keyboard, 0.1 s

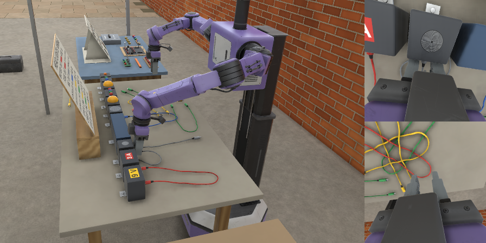R -130 624 1752, 0 100 0, -31 0 95, 30. L -146 722 1084, -13 99 -4, -30 0 95, 27. Base. Camera 1569, 2 47 88, 100 -5 0

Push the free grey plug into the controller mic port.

R> w1 L> d6 r13 w3 e2
